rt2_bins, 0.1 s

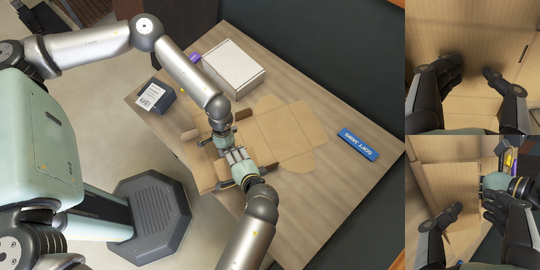R 545 -112 146, -1 70 -71, -1 71 70, 35, tips 0 -27 145, 23 26 146, 0 26 146, -23 26 146. L 541 -3 21, 0 0 -100, -1 100 0, 36, tips 0 27 145, 23 -26 146, 0 -27 146, -23 -27 147. Base. Camera 440 -352 967, 4 41 -91, 94 -33 -11

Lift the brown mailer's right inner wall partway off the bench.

0 128 128 128 128 128 128 181 128 127 128 128 128 128 128 128 128 128 128 128 128 128 128 128 128 128 166 128 128 128 128 128 128 128 128 128 128 128 128 128 128 128
